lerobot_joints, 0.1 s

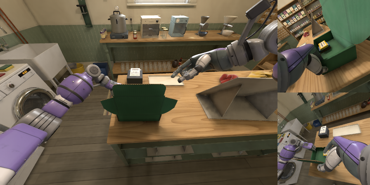R joints 70 67 -29 124 100 -73 78, 402 -136 1181, -26 79 -55, 91 1 -41, 30, tips 15 16 124, 15 78 125, 7 43 74, -10 40 66. L joints 68 29 -40 71 90 -85 -63, 510 110 926, -12 -13 -98, -4 99 -13, 0, tips 15 -35 124, 16 -54 124, 7 -45 66, -10 -40 63. Torso joints 481. Base. Head 0 46. Camera 139 -1 1373, 70 0 -72, 0 -100 0
{"right_j1.pos": 70.3, "right_j2.pos": 66.6, "right_j3.pos": -28.6, "right_j4.pos": 123.9, "right_j5.pos": 100.5, "right_j6.pos": -72.9, "right_j7.pos": 78.2, "right_grip.pos": 31, "right_thumb_x.pos": 15.1, "right_thumb_y.pos": 15.8, "right_thumb_z.pos": 124.4, "right_index_x.pos": 15.1, "right_index_y.pos": 78.0, "right_index_z.pos": 125.1, "right_middle_x.pos": 6.5, "right_middle_y.pos": 43.3, "right_middle_z.pos": 73.9, "right_ring_x.pos": -10.1, "right_ring_y.pos": 40.3, "right_ring_z.pos": 66.0, "left_j1.pos": 67.6, "left_j2.pos": 28.9, "left_j3.pos": -39.7, "left_j4.pos": 70.6, "left_j5.pos": 90.1, "left_j6.pos": -85.2, "left_j7.pos": -62.5, "left_grip.pos": 0, "left_thumb_x.pos": 15.1, "left_thumb_y.pos": -34.8, "left_thumb_z.pos": 124.1, "left_index_x.pos": 16.5, "left_index_y.pos": -53.6, "left_index_z.pos": 124.4, "left_middle_x.pos": 6.8, "left_middle_y.pos": -45.4, "left_middle_z.pos": 66.4, "left_ring_x.pos": -9.9, "left_ring_y.pos": -40.3, "left_ring_z.pos": 63.4, "t1.pos": 480.9, "forward.pos": 0.0, "left.pos": 0.0, "turn_left.pos": 0.0, "pan.pos": 0.0, "tilt.pos": 45.8}

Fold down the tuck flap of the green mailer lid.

{"right_j1.pos": 70.4, "right_j2.pos": 65.9, "right_j3.pos": -29.2, "right_j4.pos": 124.9, "right_j5.pos": 99.2, "right_j6.pos": -72.6, "right_j7.pos": 79.6, "right_grip.pos": 25, "right_thumb_x.pos": 15.1, "right_thumb_y.pos": 20.8, "right_thumb_z.pos": 124.4, "right_index_x.pos": 15.1, "right_index_y.pos": 73.0, "right_index_z.pos": 125.1, "right_middle_x.pos": 6.0, "right_middle_y.pos": 43.3, "right_middle_z.pos": 74.2, "right_ring_x.pos": -10.1, "right_ring_y.pos": 39.9, "right_ring_z.pos": 66.2, "left_j1.pos": 67.4, "left_j2.pos": 28.5, "left_j3.pos": -40.1, "left_j4.pos": 68.8, "left_j5.pos": 90.0, "left_j6.pos": -85.3, "left_j7.pos": -63.4, "left_grip.pos": 0, "left_thumb_x.pos": 17.0, "left_thumb_y.pos": -55.6, "left_thumb_z.pos": 116.3, "left_index_x.pos": 19.4, "left_index_y.pos": -37.7, "left_index_z.pos": 117.3, "left_middle_x.pos": 6.8, "left_middle_y.pos": -45.4, "left_middle_z.pos": 64.4, "left_ring_x.pos": -9.9, "left_ring_y.pos": -40.3, "left_ring_z.pos": 61.0, "t1.pos": 480.3, "forward.pos": -0.1, "left.pos": 0.0, "turn_left.pos": 0.0, "pan.pos": -0.1, "tilt.pos": 45.8}
